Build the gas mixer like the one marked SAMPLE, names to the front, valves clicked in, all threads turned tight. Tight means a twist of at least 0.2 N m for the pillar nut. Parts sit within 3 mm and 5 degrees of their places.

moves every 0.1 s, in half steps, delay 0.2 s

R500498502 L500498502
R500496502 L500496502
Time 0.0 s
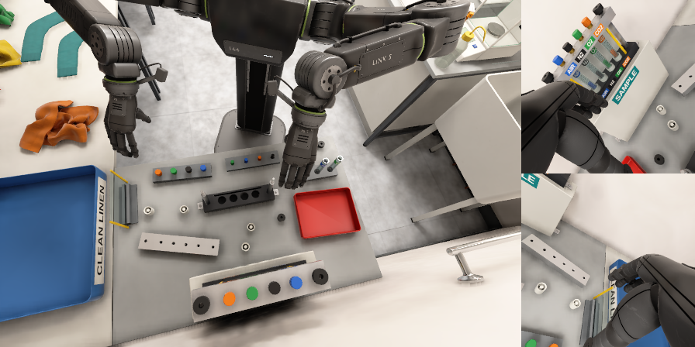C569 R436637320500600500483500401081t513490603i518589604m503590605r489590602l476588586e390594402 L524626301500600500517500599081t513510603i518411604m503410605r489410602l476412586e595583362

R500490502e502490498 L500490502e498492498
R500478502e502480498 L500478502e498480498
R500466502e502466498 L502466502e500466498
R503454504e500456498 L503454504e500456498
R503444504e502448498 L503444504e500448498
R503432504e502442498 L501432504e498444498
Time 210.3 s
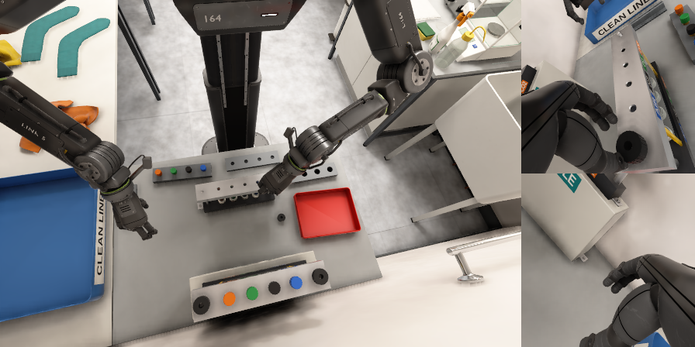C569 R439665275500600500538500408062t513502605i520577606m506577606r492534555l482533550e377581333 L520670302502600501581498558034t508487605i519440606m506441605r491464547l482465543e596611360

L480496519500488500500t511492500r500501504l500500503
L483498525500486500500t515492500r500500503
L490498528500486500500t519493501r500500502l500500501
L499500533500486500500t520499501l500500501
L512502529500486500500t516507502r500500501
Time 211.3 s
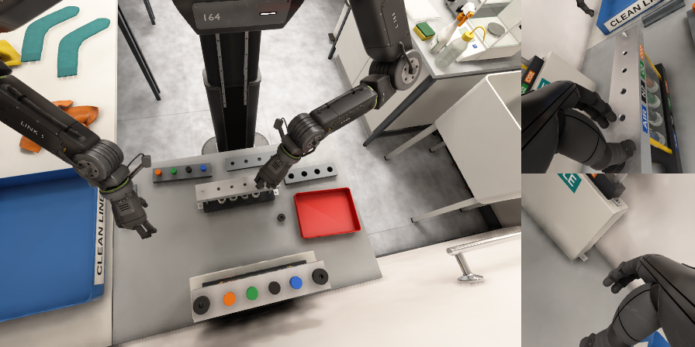C569 R438665275500600500538500408062t513502605i520577606m506577606r492534555l482533550e377581333 L518670308501600501571499571031t522481604i519438606m506438606r492466555l482467549e595615366

L518498483500488500500t490500500
L515500478500488500500t489499499
L509500475498490500500t489496499
L500498474498490500500t492493499
L491498479498490500500t496491499
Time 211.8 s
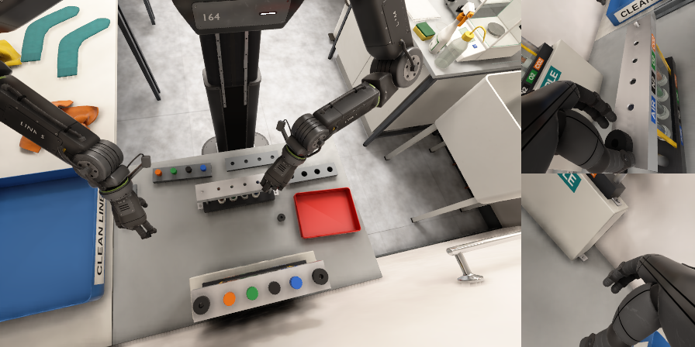C569 R438665275500600500538500408062t513502605i520577606m506577606r492534555l482533550e377581333 L521670306501600501565498576039t515489605i519438606m506438606r492466555l482468550e596615367

L484498486500488500500t500493499
L481498495500488500500t503495499
L480498499500488500500t505495500
L481498507498488500500t507496500
L482498513498488500500t509498501
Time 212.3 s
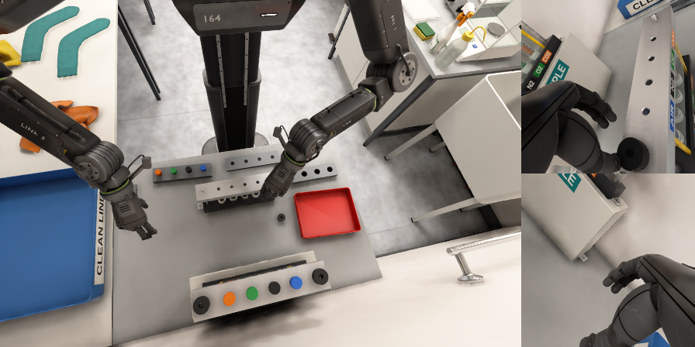C569 R438665275500600500538500408062t513502605i520577606m506577606r492534555l482533550e377581333 L520670301501600501559499581033t505483604i519438606m506438606r492466555l482468550e593617366

L485498520500488500500t510501501
L490498526500488500500t511504502
L498500529500488500500t510508502
L506502527500488500500t508512502
L515504522500488500500t504513502
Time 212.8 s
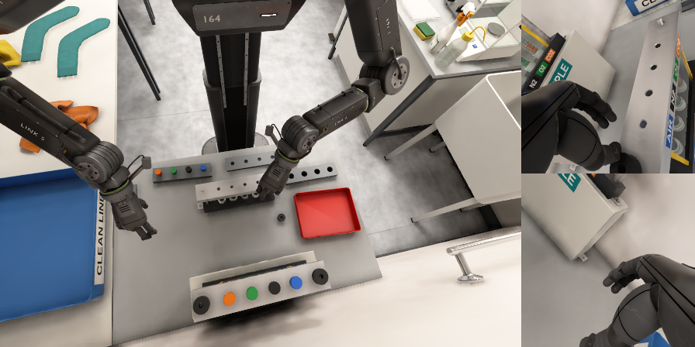C569 R438665274500600500538500408062t513502605i520577606m506577606r492534555l482533550e377581333 L517669302501600501552499585023t511473603i519438606m506438606r492466555l482468550e590620367

L523504517500488500500t500513501
L525500509500488500500t497509500
L525500505500490500500t496505500
L524498497500488500500t495502500
L521500491500488500500t495497500
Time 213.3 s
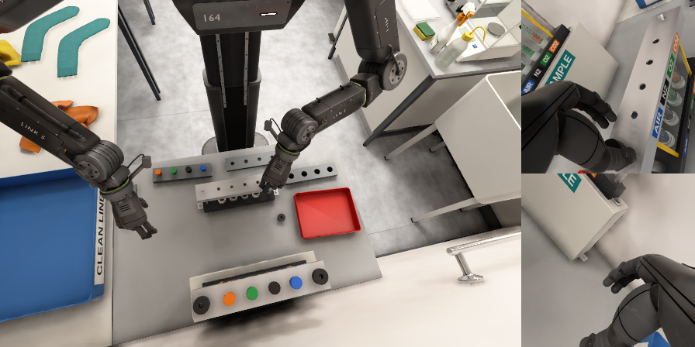C569 R438665275500600500538500408062t513502605i520577606m506577606r492534555l482533550e377581333 L519670306500600501545499589037t519487605i519438606m506438606r492466555l482468550e591621372

L516500486500488500500t496495500
L514500482498488500500t495493500
L505500479498490500500t497491500
L499498480498490500500t498490499
L491498481500490500500t500489499
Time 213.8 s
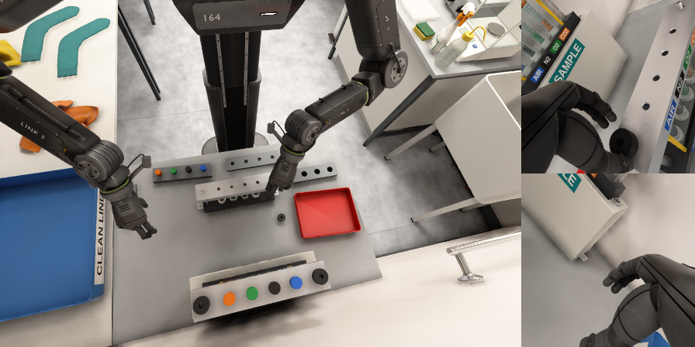C569 R438665275500600500538500408062t513502605i520577606m506577606r492534555l482533550e377581333 L523670304500600501537499593040t513491605i519438606m506438606r492466555l482468550e591621373

L484498484500488500500t502489499
L480498491500488500500t505490499
L476498499500488500500t507491499
L477498507500488500500t509494500
L478500515500488500500t509499500e482512501
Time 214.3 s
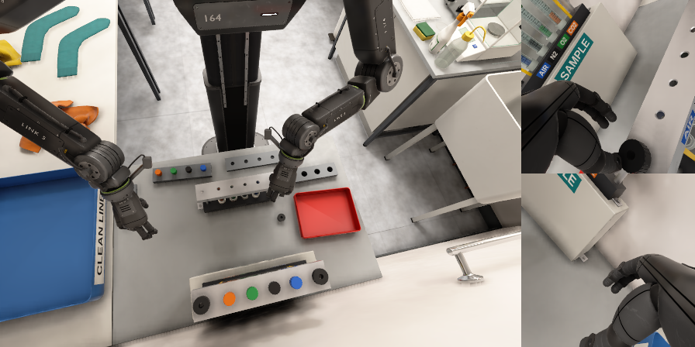C569 R439665275500600500538500408062t513502605i520577606m506577606r492534555l482533550e377581333 L523670300500600501530499595032t506482604i519438606m506438606r492466555l482468550e588623371

L483500521498488500500t509504501
L490500526498488500500t507508502
L500500526500488500500t505511502
L508502525500488500500t502512502
L515502522500488500500t499513502
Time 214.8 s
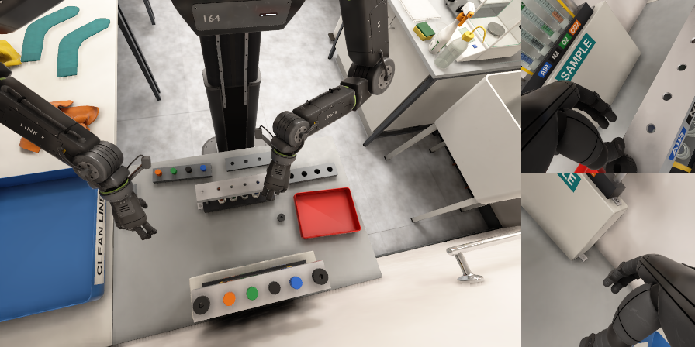C569 R438665275500600500538500408062t513502605i520577606m506577606r492534555l482533550e377581333 L519669302500600500523500597022t516473602i519438606m506438606r492466555l482468550e584625371

L521502519500490500500t495513502
L524502513500490500500t493510501
L527500506500490500500t492507500
L526500498500488500500t492502500
L521498493500488500500t495499500
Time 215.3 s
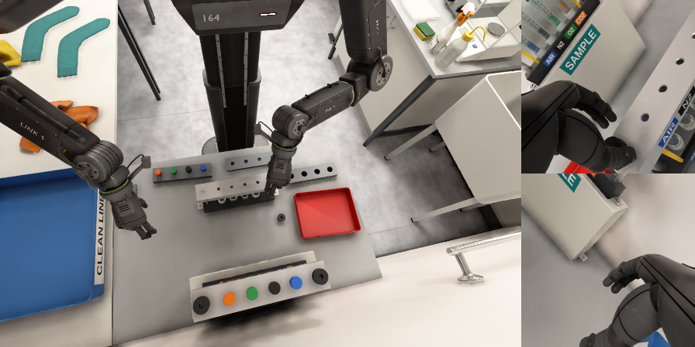C569 R438665275500600500538500408062t513502605i520577606m506577606r492534555l482533550e377581333 L521670306500600501515499599037t519487605i519438606m506438606r492466555l482468550e585626375

L513500494t496496500
Lt500494500
Lt501494500
L502498502t502493499
L502498500t502492499
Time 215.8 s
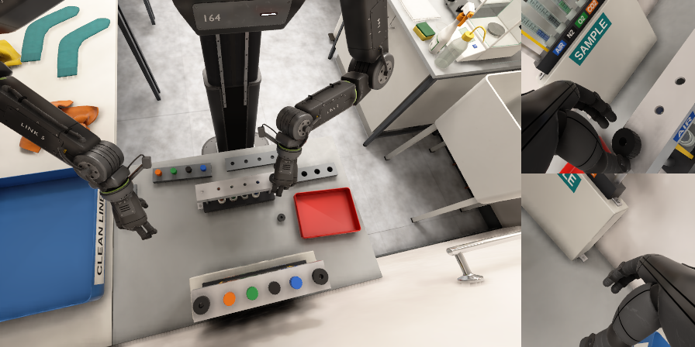C569 R438665275500600500538500408062t513502605i520577606m506577606r492534555l482533550e377581333 L525670305500600501508499600039t510489605i519438606m506438606r492466555l482468550e586626376

Lt503492499
L501498496t503491499
L503498490t503491499
L500498484t503490499
L497498478
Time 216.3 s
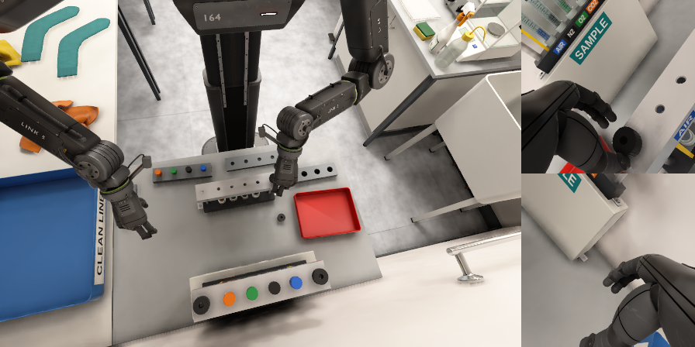C569 R439665275500600500538500408062t513502605i520577606m506577606r492534555l482533550e377581332 L525670305500600501508499600037t511488605i519438606m506438606r492466555l482468550e586626376

L491498479t504489499
L483498482t506489499
L478498489t508490499
L475498495t508494499
L474498504t508498500
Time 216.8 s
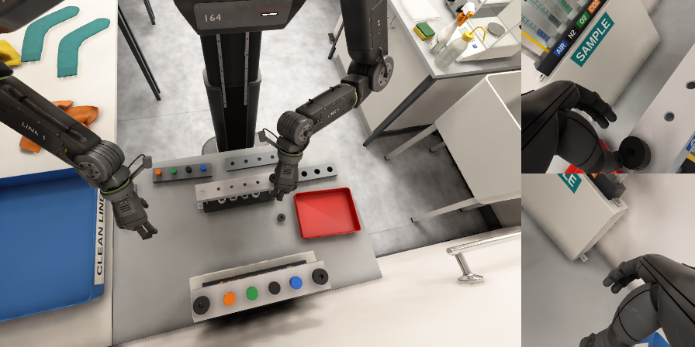C569 R439665275500600500538500408062t513502605i520577606m506577606r492534555l482533550e377581332 L525670301500600501508499600031t509481604i519438606m506438606r492466555l482468550e584626374

L477500511t506503501
L482500519t504506501
L489500522t501508502
L497500523t499510502
L503502524t498511502
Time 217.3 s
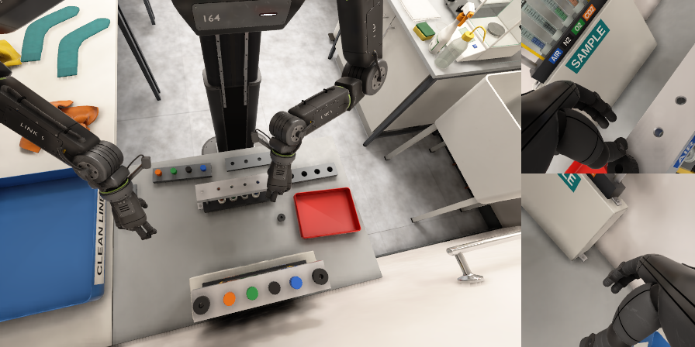C569 R438665275500600500538500408062t513502605i520577606m506577606r492534555l482533550e377581333 L520670301500600501508499600023t517474603i519438606m506438606r492466555l482468550e581627372

L511502523t496512501
L517502522t494512501
L521500517t494510500
L525500509t493506500
L526500500t492502500
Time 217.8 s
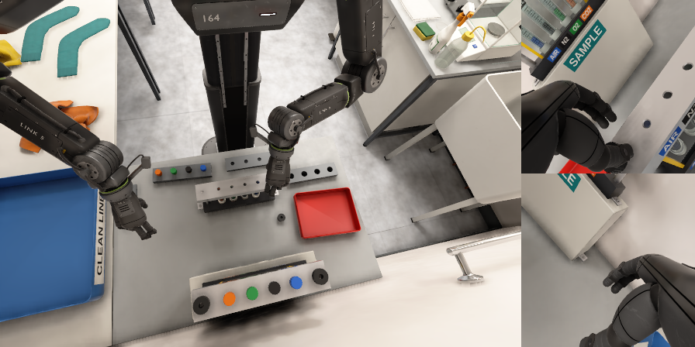C569 R438665275500600500538500408062t513502605i520577606m506577606r492534555l482533550e377581333 L520670305500600501508499600033t518484605i519438606m506438606r492466555l482468550e582628375

L521500493t495499500
L518498487t497497500e515490492
L512498484t499496500e510492486
L508498483t500495500
L499500482t501493499
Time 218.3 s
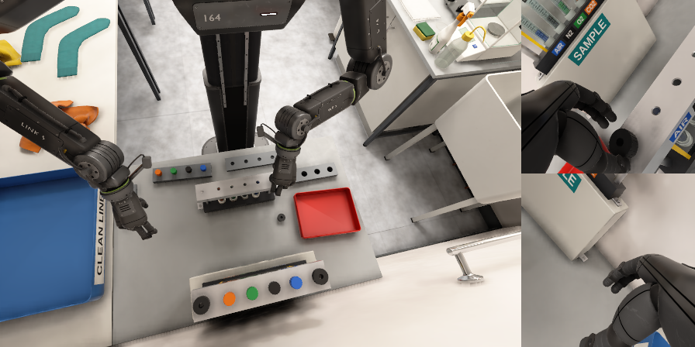C569 R439665275500600500538500408062t513502605i520577606m506577606r492534555l482533550e377581333 L524670305500600501508499600040t510490605i519438606m506438606r492466555l482468550e585626376

L493498481t502491499
L488498484t504490499
L484498488t506490500
Lt508490500
Lt510492500
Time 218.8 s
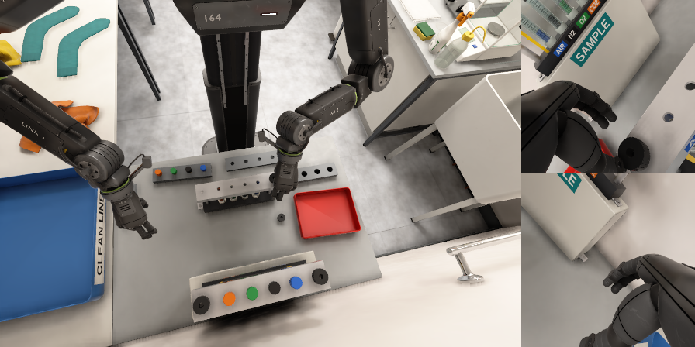C569 R439665275500600500538500408062t513502605i520577606m506577606r492534555l482533550e377581333 L525670301500600501508499600038t506488604i519438606m506438606r492466555l482468550e585626373

Lt511495500
Lt510500500
Lt508503501
Lt506506501
Lt505509502
